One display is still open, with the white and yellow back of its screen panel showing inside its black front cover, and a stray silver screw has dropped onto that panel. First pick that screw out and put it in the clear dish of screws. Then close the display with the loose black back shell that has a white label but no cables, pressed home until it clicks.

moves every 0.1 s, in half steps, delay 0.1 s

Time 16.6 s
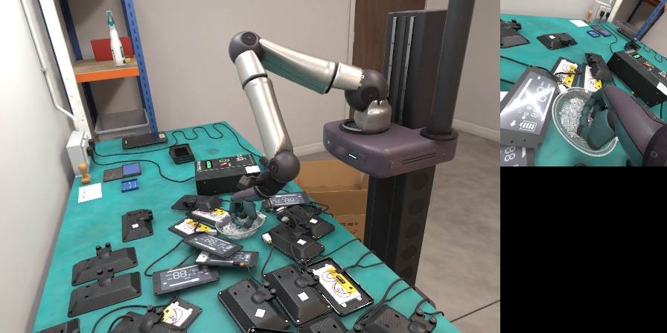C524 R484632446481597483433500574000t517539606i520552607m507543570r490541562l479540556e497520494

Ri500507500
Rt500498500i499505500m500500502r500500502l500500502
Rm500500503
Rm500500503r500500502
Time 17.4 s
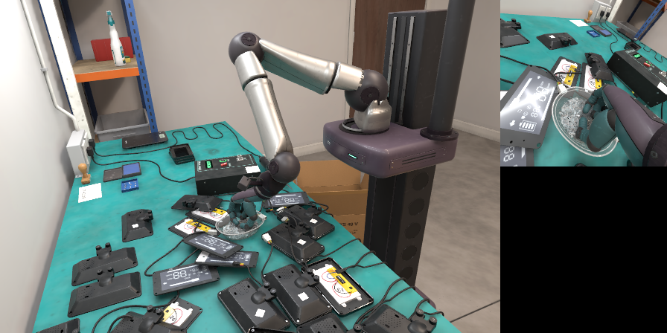C524 R484632446481597483433500574001t517535606i518559607m506543574r490541565l478540558e497520494

hold
hold
hold
hold
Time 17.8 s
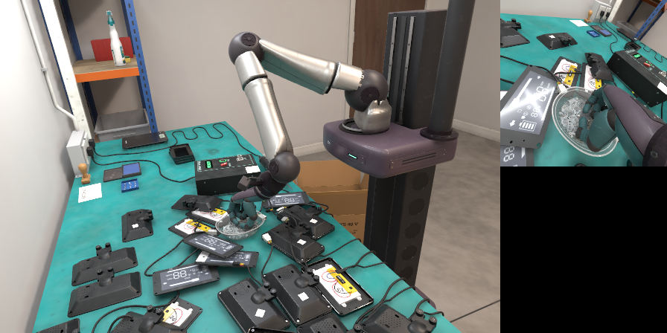C524 R484632446481597483433500574001t517535606i518559607m506543574r490541566l478539559e497520494

R501472501
R500442500t500499500i499501500
R497408503e538428528
R491394505499502501500t500493500i499506500e548418538
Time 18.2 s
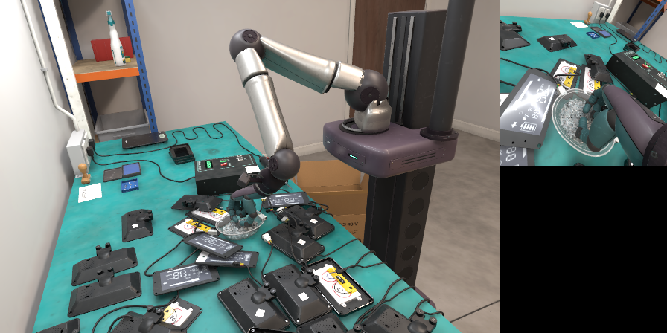C524 R484627446481597483433500574002t517535606i518560607m506543574r490541566l478539559e500513496

R464400514498506504500t500493501i499506500e549426545
R434420525497512505500t500495500i499505500
R403450536495516507500t499490500i499510500
R386472541494520508500t499494500i499506500
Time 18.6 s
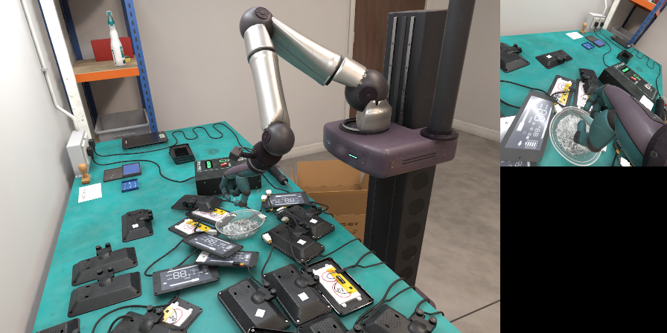C524 R477611448478596482436500577012t517528606i517566608m506543574r490541566l478539559e508503503

R379486544494522508500t498487505i498514505
R379492544494522511500t499495501i499505500e493522525
R379494544494522511500t499491507i499512511e487528522
R378494547494522511500i499507509e486532518
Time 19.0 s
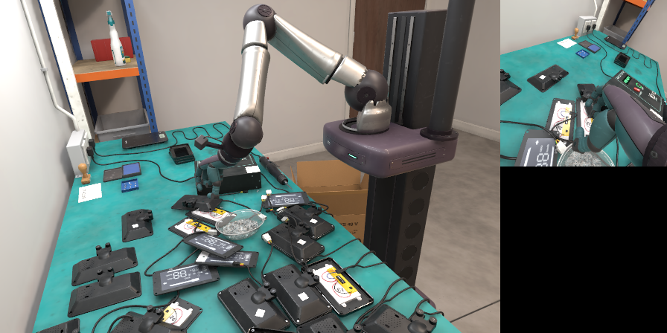C524 R456609455471594482446500584029t516516609i516578610m506543574r490541566l478539559e507506508

R377492546494522511500t500491510i500512512e484532512
R379496544494522511500t500492509i500505506
R386508541495518510500t500484508i501513504
R396522537495514507500t500493505i500503502
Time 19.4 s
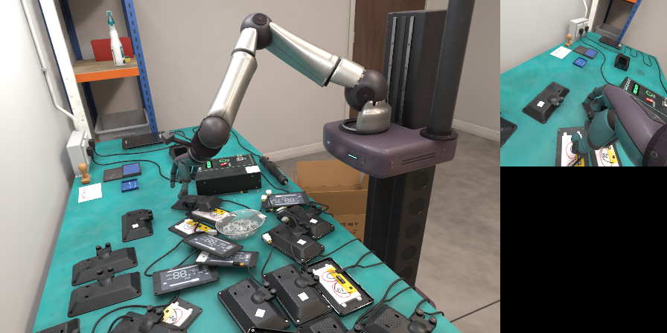C524 R435608463464592483458500591047t515505621i515591624m506543574r490541566l478539559e504511509

R416536529498508504500t501488501i500510499
R438540524t500490499i500508498
R464530514
hold
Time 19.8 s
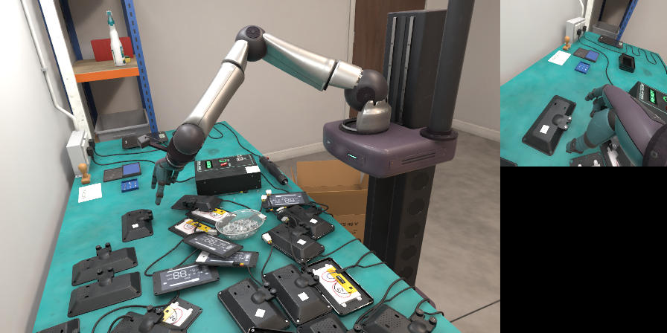C524 R421614469461591484462500593069t516490624i515604624m506543574r490541566l478539559e500519508

hold
hold
hold
hold
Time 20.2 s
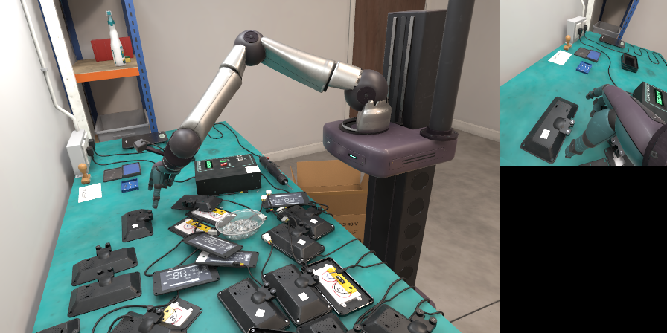C524 R420615469461591484462500593071t515488623i515605623m506543574r490541566l478539559e500520508

R501498499
hold
R501498499
hold
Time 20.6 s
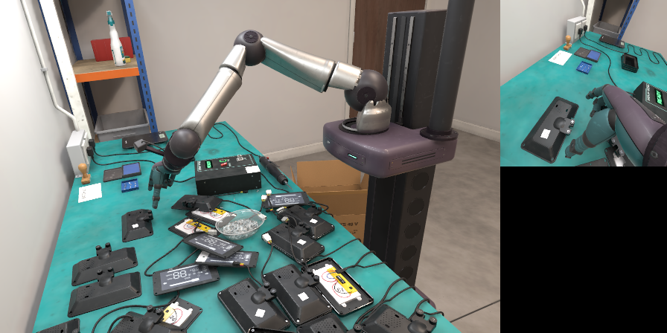C524 R420615469461591484462500593071t515488623i515605623m506543574r490541566l478539559e500520508

hold
hold
hold
hold
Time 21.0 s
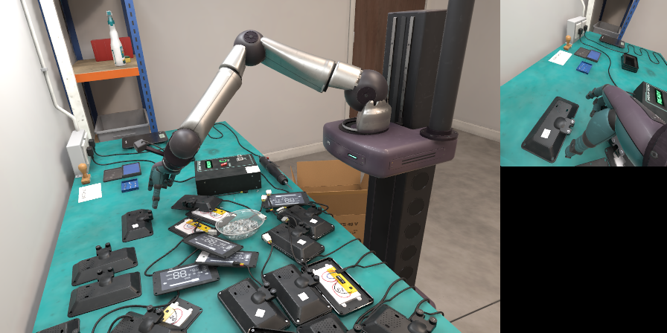C524 R420615469461591484462500593071t515488623i515605623m506543574r490541566l478539559e500520508

Ri501500500m500500501
Ri503500500m500502513
Ri506501501m499513534
Ri507501501m499542546
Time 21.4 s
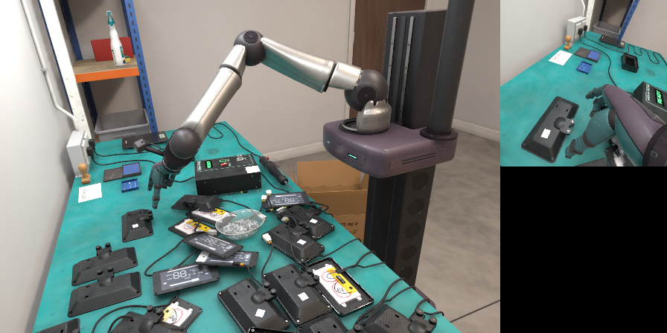C524 R420615469461591484462500593072t515488623i517605624m506544583r490541566l478539559e500520508

Rm501554534
Rm502547514
Ri501500500m501526502
hold
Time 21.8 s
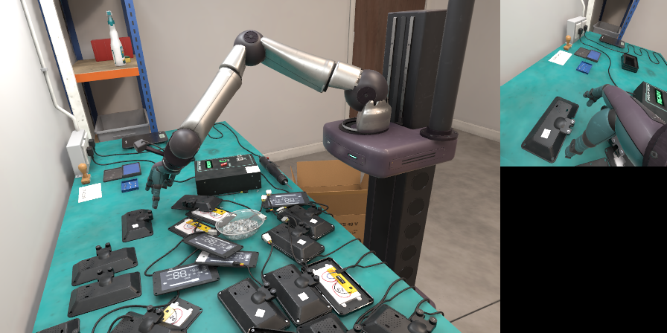C524 R420615469461591484462500593096t515488623i523605625m506600625r490541566l478539559e500520508

Rm500503500
hold
hold
hold
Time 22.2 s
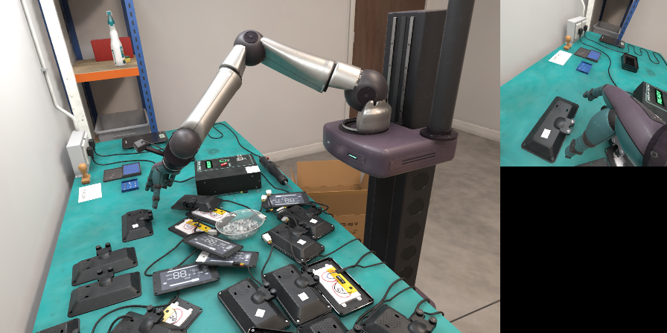C524 R420615469461591484462500593096t515488623i523604625m506606626r490541566l478539559e500520508

hold
hold
hold
hold
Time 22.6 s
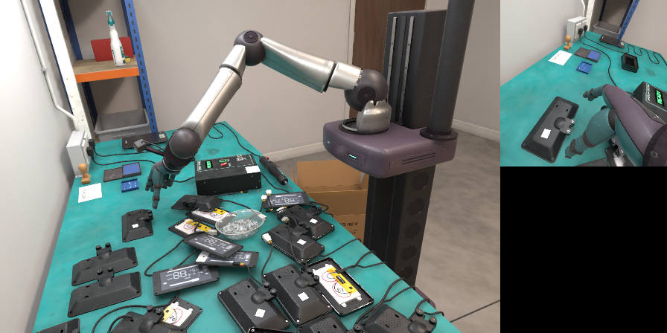C524 R420615469461591484462500593096t515488623i523604625m506606626r490541566l478539559e500520508

hold
hold
hold
hold
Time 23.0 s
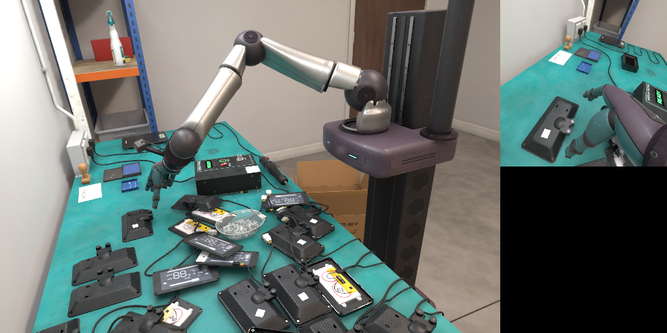C524 R420615469461591484462500593096t515488623i523604625m506606626r490541566l478539559e500520508

R499510496t500506502i500493501m500493500
R496520493500502500500t500511502i500488501m500488500
R495530491t500511501m500489500
R495532491500504500500t500511500i500495499m500488500
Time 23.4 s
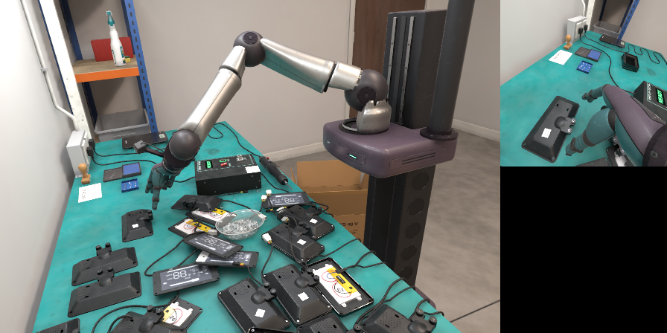C524 R419617468461591484463500593084t515496625i523594627m506597626r490541566l478539559e499522506

R495532491t500509499i500493499m500488500
R493530490t500510500i500491500m500488500
R493528493499502501500t500511500i500491500m500495500
R492526494t500504500i500497500m500495500
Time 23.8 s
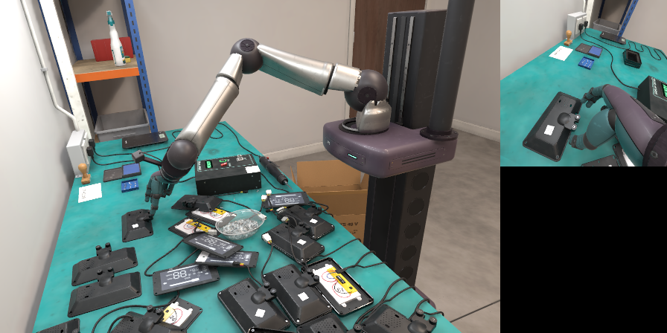C524 R418623466461591485464500593060t515508625i523585626m506583626r490541566l478539559e497526504

R493524495t500503500i500497500m500496500
R493522495t500503500i500496500
R492520497t500504499i500498499m500498499
R493518498t500502500i500498500
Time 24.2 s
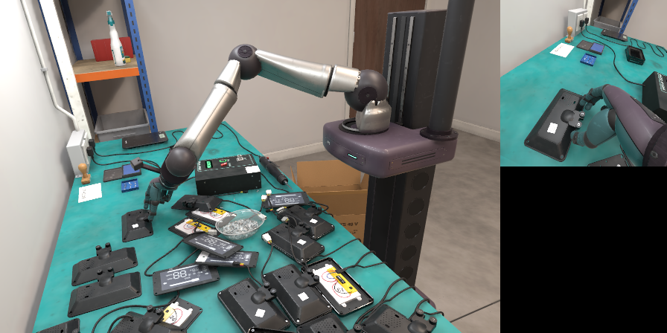C524 R416627465460591485464500593050t515514625i523580626m506578626r490541566l478539559e495530502

R496512498t500506499i500496499m500497499e495520497
Rt499500500i500499500m500501500
Rm500501501
Rt500503501i501496501m500496501
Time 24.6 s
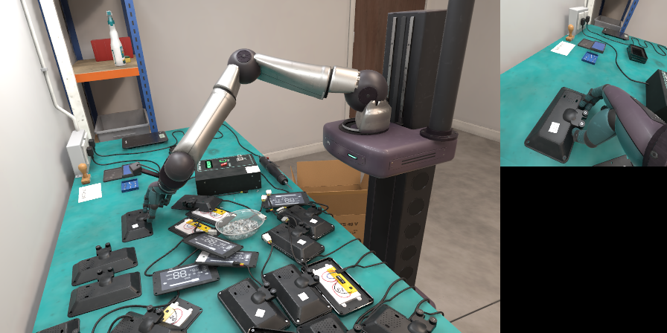C524 R416629465460590485465500594045t515517624i523577625m506577625r490541566l478539559e495532502

Rt500504500i501496500m500496500
Rt500505500i500495500m500495500
Rt500505500i500494500m500495500
Rm500495500
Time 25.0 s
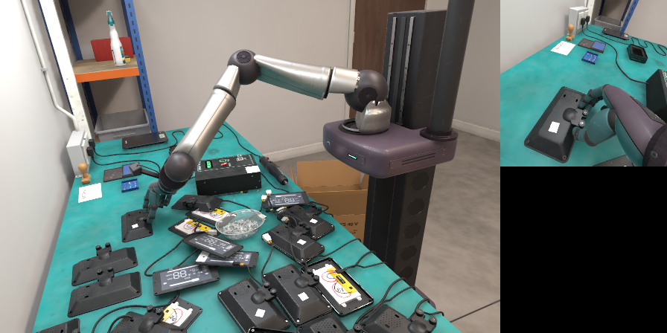C524 R415629465460591485465500594037t515521624i524573625m506573625r490541566l478539559e495532502

Rt500504500i500494500m500495500
Rt500501500i500498500m500499500
Rt501510498i499495499m500496499r500500499l501500499
Rt501518495i499492497m500493497r500500497l501500497
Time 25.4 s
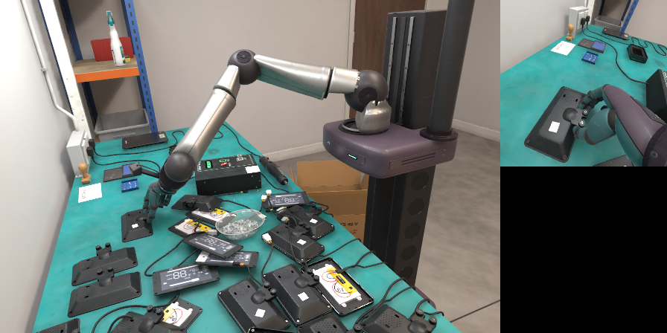C524 R416629465460591485465500594032t515522625i524569626m506569626r490541566l478539559e495532502

Rt502523493i499489496m500490496
Rt502521494i499489497r500500497l501500497
Rt502522494i498488497m500489496r500500497
Rl501501498
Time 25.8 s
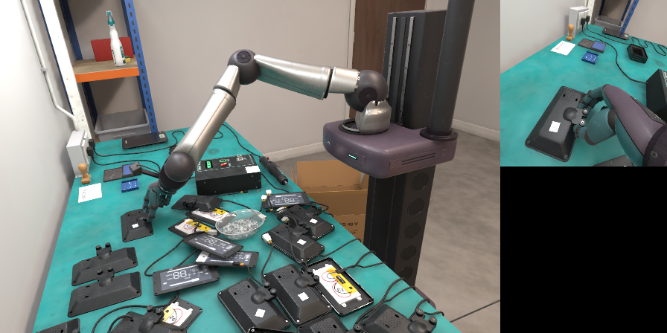C524 R415629465460591485465500594029t515524624i524569625m506569625r490540562l479539556e495532502

Rr500500497l500500498
R501496501
R501490501r500501497l500500498
R501480501
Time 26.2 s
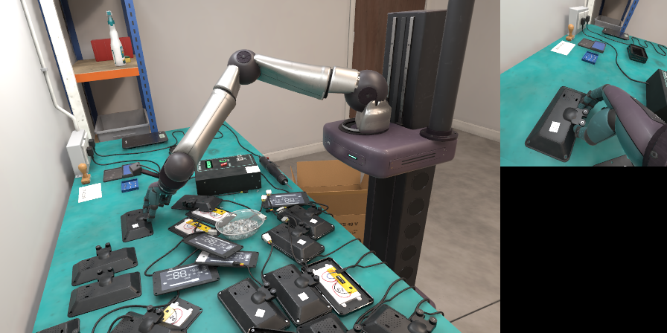C524 R415629465460591485465500593029t515524624i524569625m507569625r490540559l479539553e495532502

R503466500
R501458499r500501499l500501499
R500452500
R501456501t503521494i498487497m499495498r499501499l500501499
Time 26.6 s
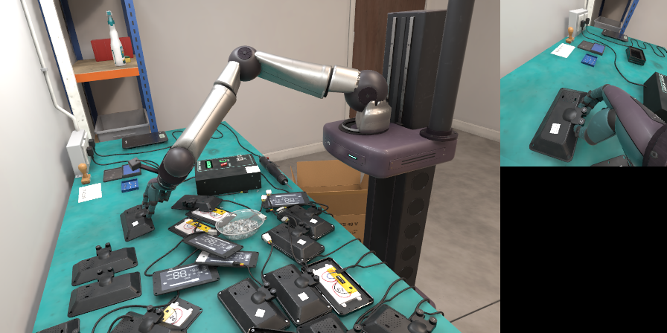C524 R415624465460590485464500593026t514526624i524569625m506564624r490542557l479540552e496528503

R501468501
Rt505520494i498485496m500499500r500501499l500501499
hold
hold
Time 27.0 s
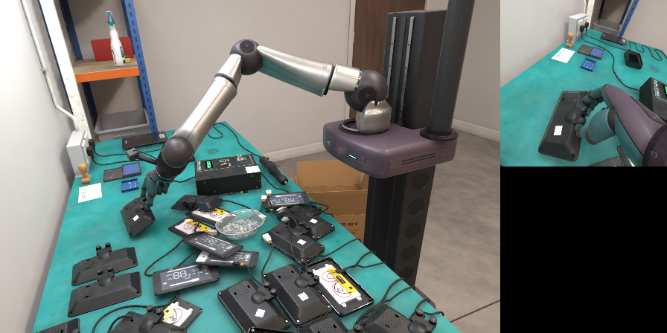C524 R415619465460591485464500593024t513527624i524571626m506563623r490542556l478541551e497525504

hold
hold
Rt506518495i498483496
hold
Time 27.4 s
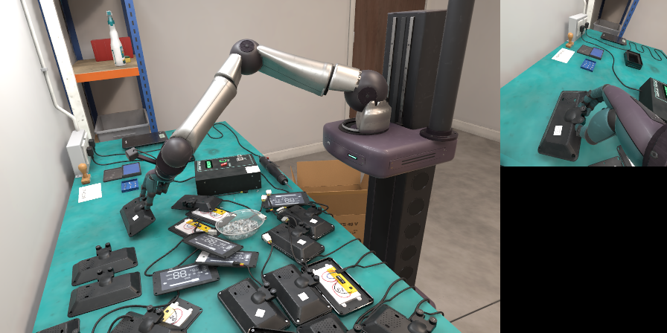C524 R415619465460591485464500593024t513528624i524571626m506563624r490543556l478542550e497525504

hold
hold
hold
hold
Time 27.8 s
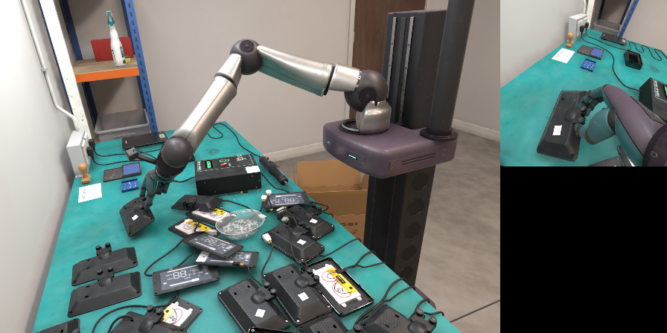C524 R415619465460591485464500593024t514528624i525571626m506563624r490543556l478542550e497525504

Rt506518495i496482495
hold
hold
hold
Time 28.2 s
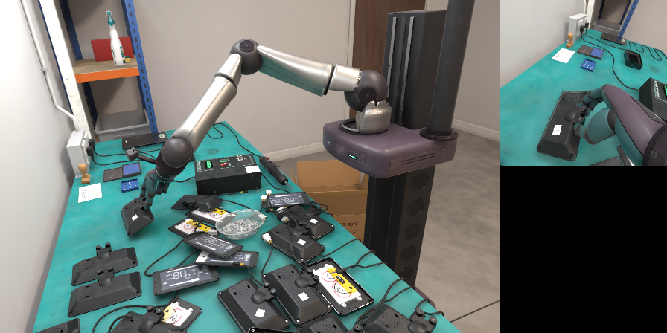C524 R415619465460591485464500593024t515527624i524571626m506563624r490543556l478542550e497525504

R503508500
R503520500
R503528500m500500501
R501530501
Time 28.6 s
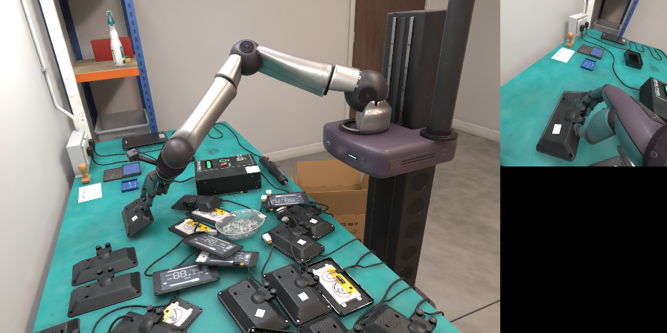C524 R416621465460591485465500594024t516527624i524571626m506563624r490543556l478542550e496527503

R501528501
R501528501
R501528499
R501526499t503514496i498486496m500499499
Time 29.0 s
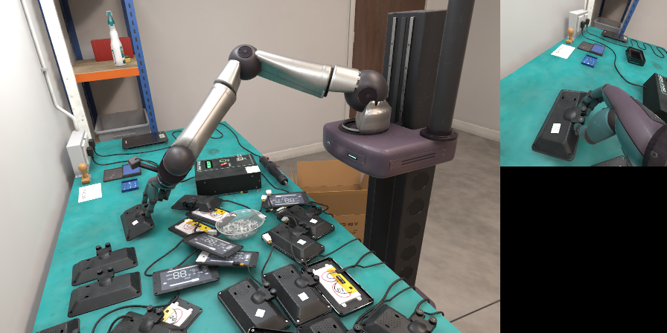C524 R416626465460591484464500593025t516527624i524571626m506564625r490543556l478542550e495530502

Rt501505499i499495499m500499499
R501508501t500499500i500501500m500501500
Rt500496500i500503500m500502499
Rt500495500i499504500m500504500
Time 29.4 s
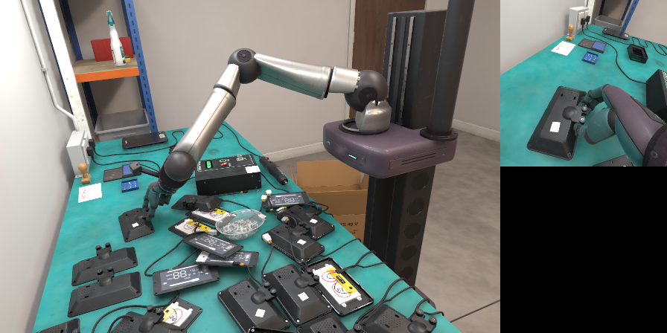C524 R415629465460590484464501593028t516526624i524573626m505565625r490543556l478542550e495531502

Rt500483500i499514499m501519499r500500503l501498502
Rt499485500i500509499m501518500r500499504l500498505
Rt499490500m501511500r500498507l500499504
Rt500498500i500499500r500499504l500499506
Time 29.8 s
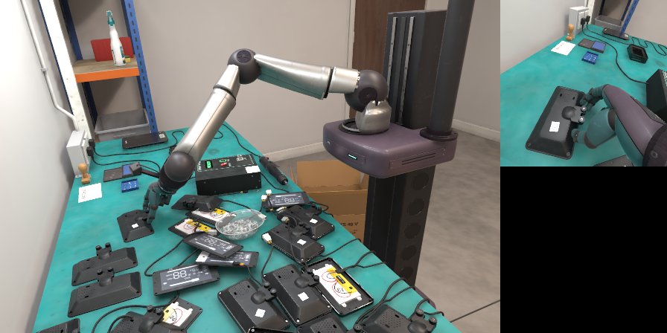C524 R415629465460590485464500593057t515511624i524584625m506583625r490542559l478540554e495531502

Rr499501503
R503494500t500496500i500504500m500504500r500500502l501500504
R511474503r500500502
R519452507t500495500i500505500m500505500
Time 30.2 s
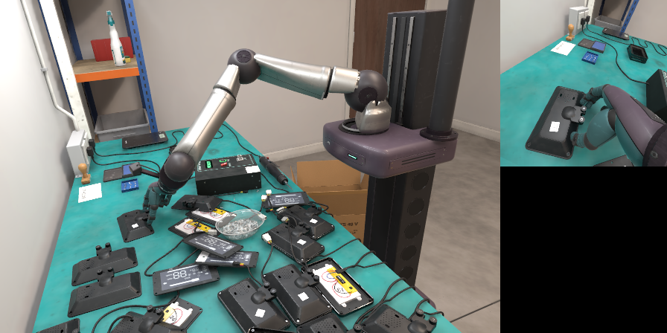C524 R416629465460591485464500593062t515509624i524586625m506585625r490541564l479539559e495530502

R523442511t500495500i500504500m500505500r500499501e516460524
R522446510r500499501
R515464505m500502500
R508480503
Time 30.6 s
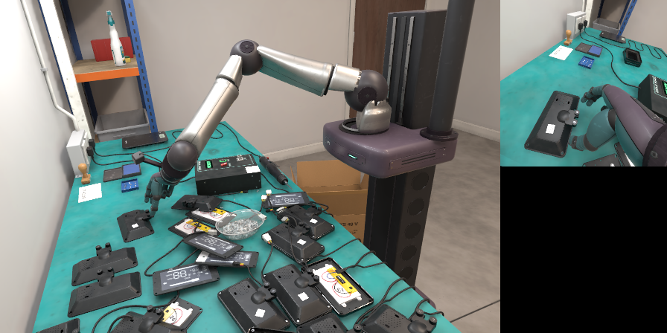C524 R419620466460590485464500593072t515503624i524590625m506591625r490540565l479539560e498524506

hold
hold
hold
hold
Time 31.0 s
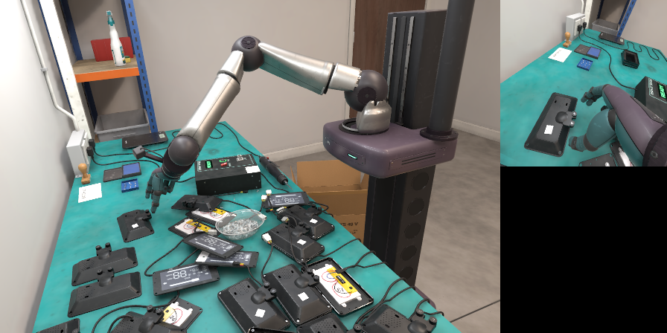C524 R419619467460591485465500593073t515503624i524590625m506591625r490540566l479539560e498523506

hold
hold
hold
hold
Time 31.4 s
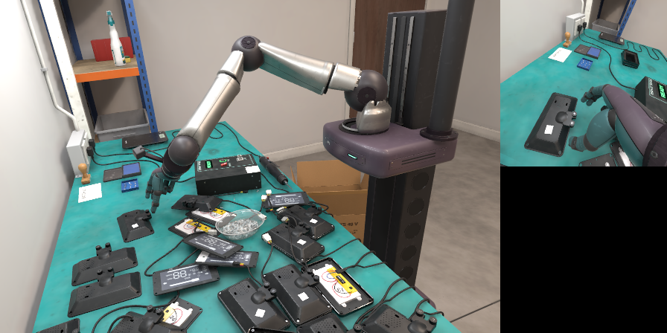C524 R419619467460591485464500593073t515503624i524590625m506591625r490540566l479539560e498523506

hold
hold
hold
hold
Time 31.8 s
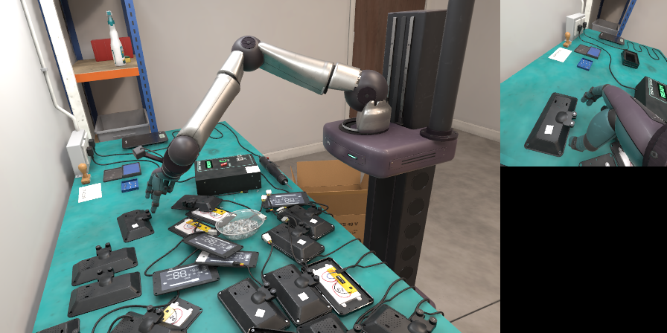C524 R419619467460591485464500593073t515503624i524590625m506591625r490540566l479539560e498523506

hold
hold
hold
R496504501500496500500t500509500i500493500m500493500
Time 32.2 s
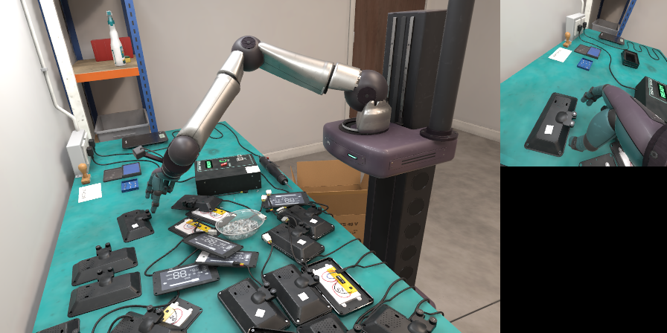C524 R419619467460591485464500593073t515503624i524590625m506591625r490540566l479539560e498523506

R491510502500492500500t500512500i500488500m500488500
R489516502501490499500t500503500i500499500m500499500
R489518502500490500500t500508500i500497500m500498500l500500499
R487516504501488501500t500504500i500496500m500496500l500499500
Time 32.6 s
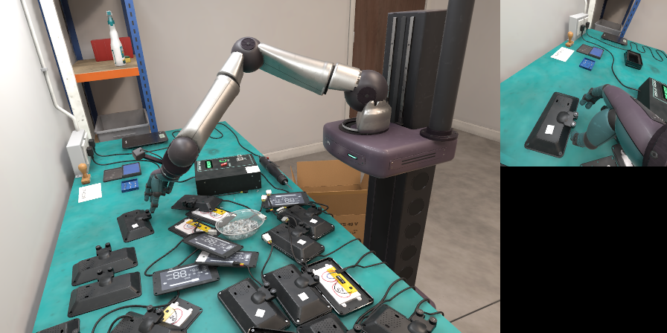C524 R418621467462591483461500592058t515511624i524584625m506584625r490540566l479539560e498525506

R487516504501488501500t500506500i500495500m500495500l500500499
R487518501500490500500t500501500i500497500m500496500l500500501
R489522499500492500500t500505500i500497500m500497500l500501500
R489522497t500499500i500499500m500499500l500500501
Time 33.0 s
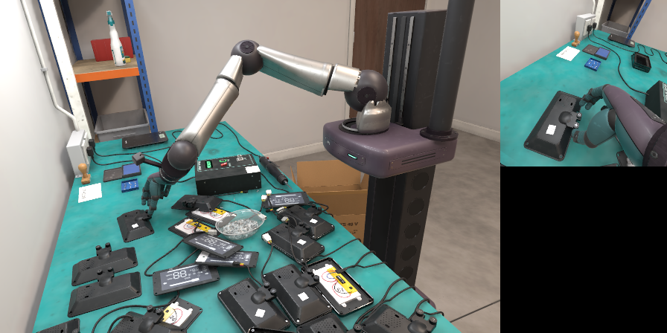C524 R416624467463591481455500589047t515516624i524579625m506579625r490540566l479539560e497527507

R492520497
R493518495500498500500
R495518497
R496512498
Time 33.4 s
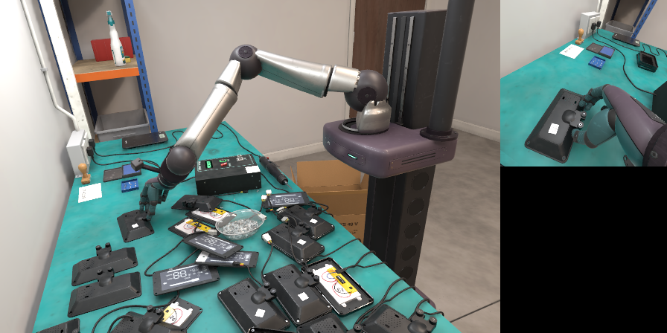C524 R414628466463591481453500588047t515516624i524578625m506578625r490540566l478539560e496530505

hold
hold
Rt500505500i500495500m500495500
hold
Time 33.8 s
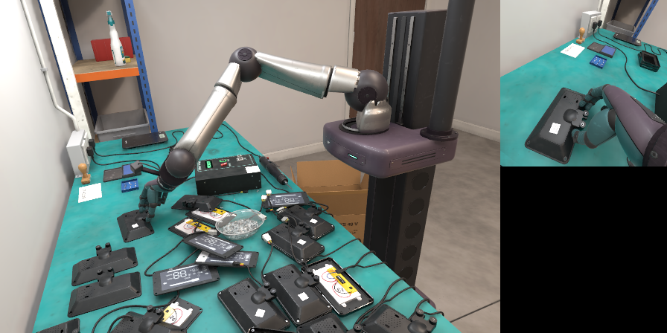C524 R413629466463591481453499588047t515516624i524577625m506578625r490540566l478539560e496530505

Ri500495500m500495500
Rt500499500i500495500m500495500
Ri500494500m500495500
Rm500495500
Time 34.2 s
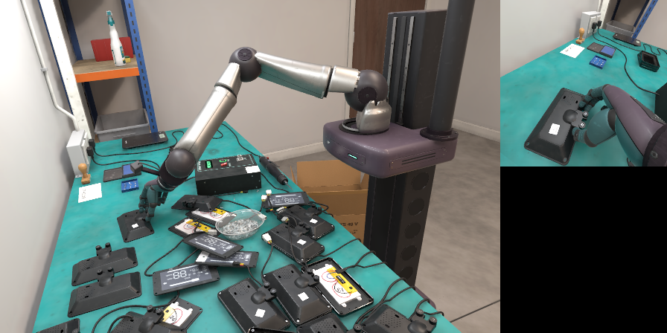C524 R413629467462591481453499588040t515518624i524575626m506571625r490540566l478539560e496530505

Ri500493500m500495500
Rm500495500
Ri500493499m500495500
Ri500492499m500500499
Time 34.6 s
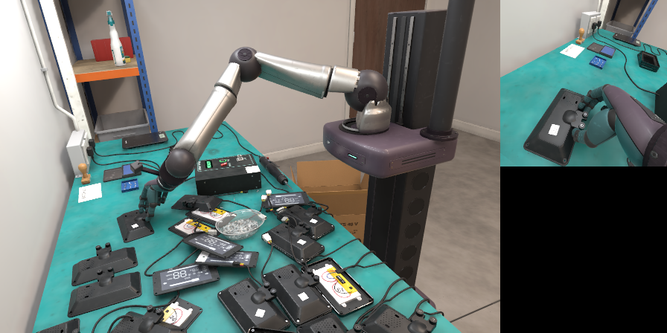C524 R413628467462591481453499589036t515517624i524571626m506566626r490540566l478539560e496530505

Ri500493499m500500499
hold
Ri499495500
Ri499495500
